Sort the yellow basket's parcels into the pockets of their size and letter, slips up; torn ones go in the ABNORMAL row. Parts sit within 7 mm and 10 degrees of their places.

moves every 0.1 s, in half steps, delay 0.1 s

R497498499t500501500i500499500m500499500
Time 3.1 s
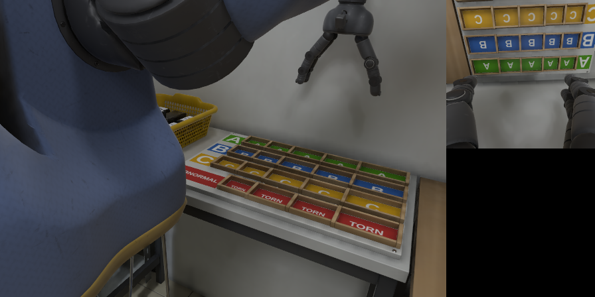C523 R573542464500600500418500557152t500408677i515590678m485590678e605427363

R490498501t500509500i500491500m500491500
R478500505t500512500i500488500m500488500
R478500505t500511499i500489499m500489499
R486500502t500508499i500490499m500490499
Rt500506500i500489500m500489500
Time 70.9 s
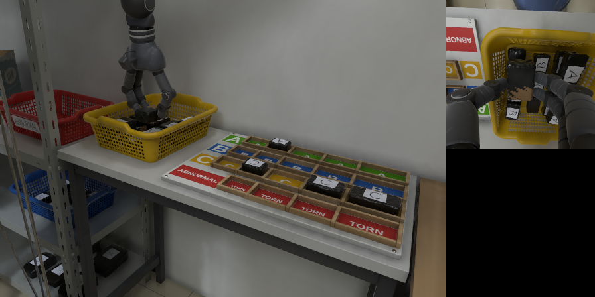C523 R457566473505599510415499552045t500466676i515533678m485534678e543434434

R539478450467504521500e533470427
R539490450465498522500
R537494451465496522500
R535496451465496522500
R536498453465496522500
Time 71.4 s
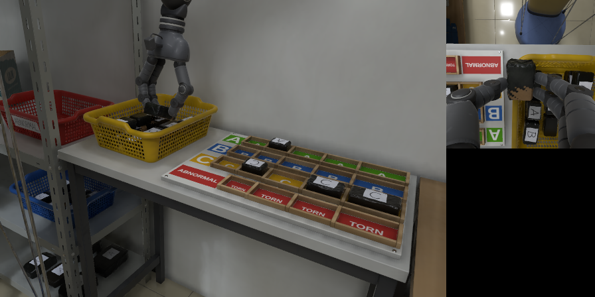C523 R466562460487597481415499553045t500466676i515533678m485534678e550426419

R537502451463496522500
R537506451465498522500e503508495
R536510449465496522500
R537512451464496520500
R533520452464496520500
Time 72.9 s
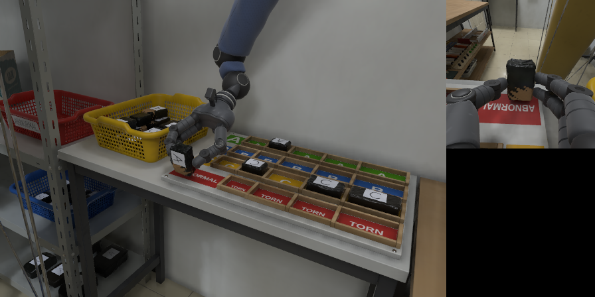C523 R483585436456549424413499549045t500466676i515533678m485534678e536449442

hold
hold
hold
R498496501
R498496501
hold
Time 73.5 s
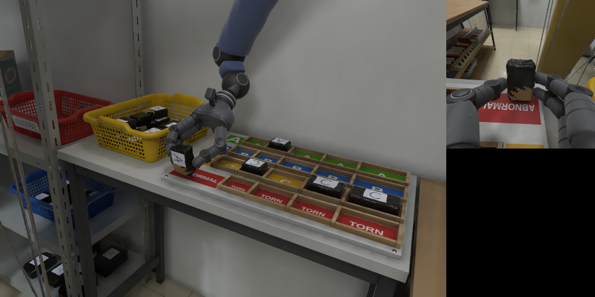C523 R483585437457549424413499549045t500466676i515533678m485534678e536449442

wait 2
R496502499499500498500t500502500i500499500
R496506499
R497508499
R497508499t500504499i500498500
R497506499
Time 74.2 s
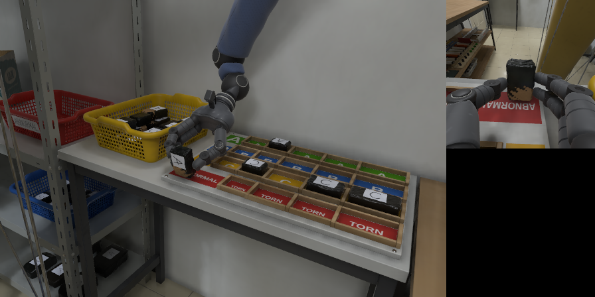C523 R483587437457549424413500549045t500465677i515533678m485533678e535450442

R497506499
R497496499t500503499
hold
hold
hold
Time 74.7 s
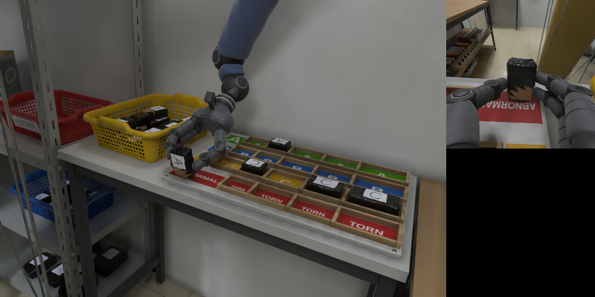C523 R483587437457549424413500549045t500466676i515533678m485533678e535451442

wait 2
R499498504
R502502508
R503504510
R503504510
R503504510
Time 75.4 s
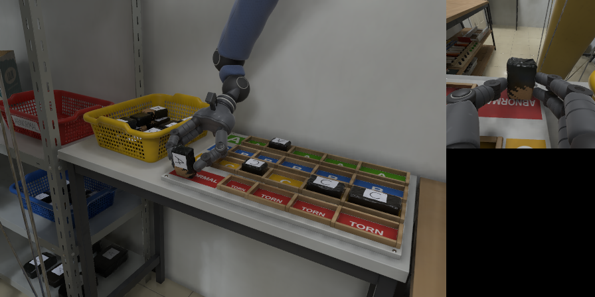C523 R484588438457549424413499549045t500466676i515533678m485533678e534452444

R502506506t500502500m500498500
Rt500501500i500499500m500499500
R498500501t500499500i500501500m500501500
Rt500498500i500502500m500502500
Rt500497500i500504500m500504500
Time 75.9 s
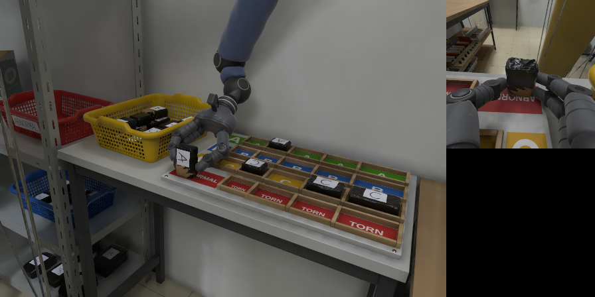C523 R484589440457549424413500549047t500465676i515534678m485534678e533453445

Rt500496500i500504500m500504500
hold
hold
hold
hold
R497496497505500496500t500495500i500505500m500505500
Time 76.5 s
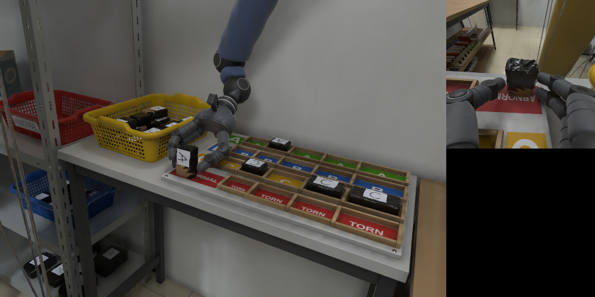C523 R484589440457549424413500549055t500461676i515538678m485538678e533453445

R497494497510500493500
R496492495519500488500
R494490495527500485500t500498500
R496488493533500483500
R494490494534500481500e551470409
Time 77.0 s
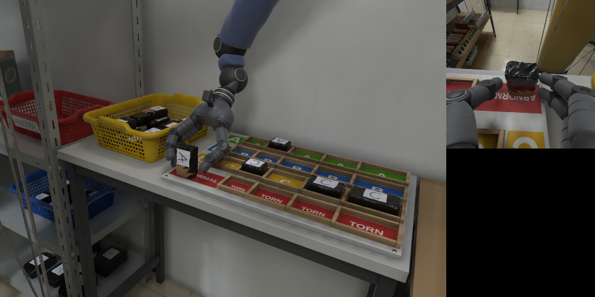C523 R484588439463564433413500549064t500456676i515543678m485543678e540447435

R494490494536502480500e549486396
R494490494536502480500
R494490494536500480500e536484407
R491490492534500481500e530504402
R493492492534500483500e527510399
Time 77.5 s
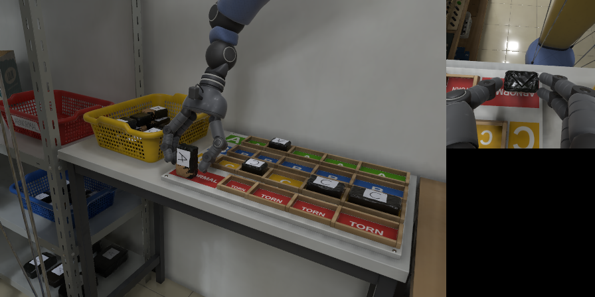C523 R484587438476587456413500549064t500456676i515543678m485543678e551441412

R493492492534500483500e523514399
R493494492536500480500e518520398
R493494492536500480500e512518406
R493496492534500481500
R493494492534500481500
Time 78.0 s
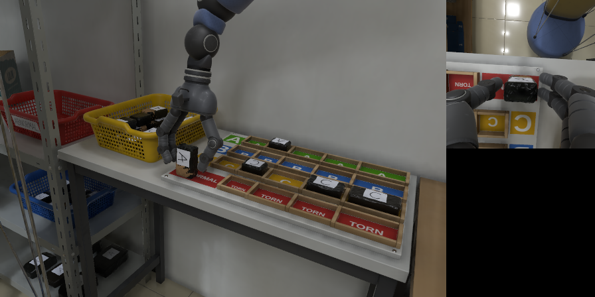C523 R483586437492599486413500549064t500456676i515543678m485543678e556445388

R491496490536500480500
R493498490536500480500
R493498492536500480500
R493498492534500483500
R493498492531500484500e492522394
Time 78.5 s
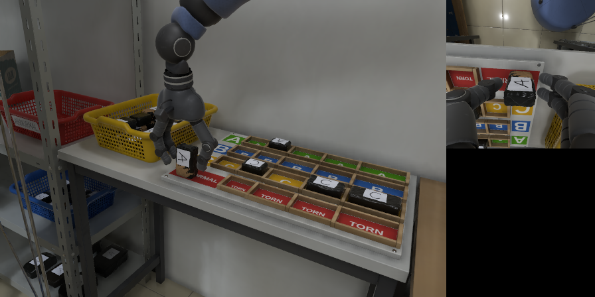C523 R482585436509598516413500549065t500456676i515543678m485543678e557449369

R494500494527500485500e489520399
R492500496525500486500e483524394
R492500496522500489500e478528390
R494500495518500492500e473530389
R497500497517498493500
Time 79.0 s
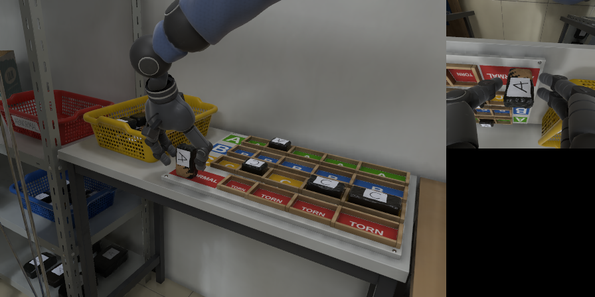C523 R482585435521591535413500550065t500456676i515543678m485543678e554456347

R496500499517498493500e470536417
R497500499517498493500
R497502499518498490500e469548443
R497500499520498490500
R497502497520500490500
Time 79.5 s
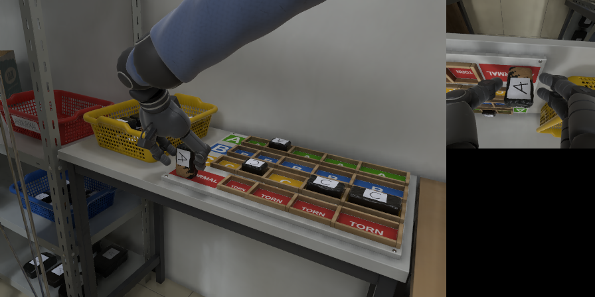C523 R481586435526585546413500550065t500456676i515543678m485543678e547465330

R499502498520500490500
R497504499523500486500
R495504497528500483500
R494504495531500480500
R494504495535500478500
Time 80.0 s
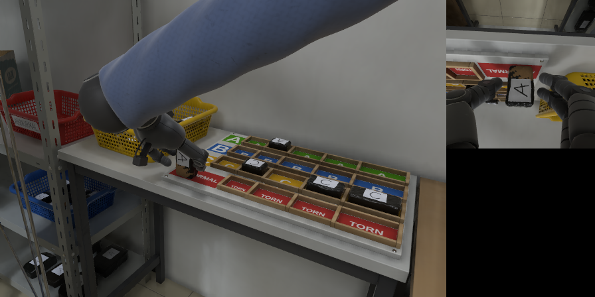C523 R481586434533572561413498550065t500456676i515543678m485543678e540480327

R494504495537500478500
R494506495538500475500
R492504496536500476500e452568486
R493504498531500480500e447558464
R493504498528500483500e444548448
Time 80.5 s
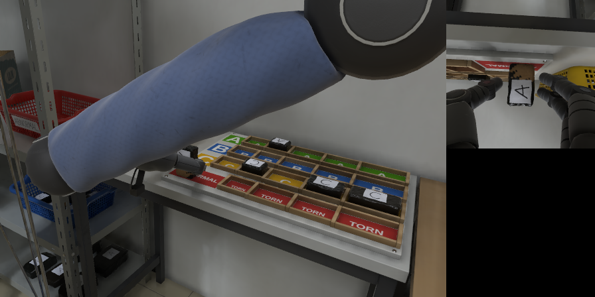C523 R481587433544545578413499550065t500456676i515543678m485543678e529498325

R493504498526500483500e441544445
R492504496528500483500e438542448
R495504497530500482500e432544450
R495504497531500484500e431544455
R495504497527500485500e433542460
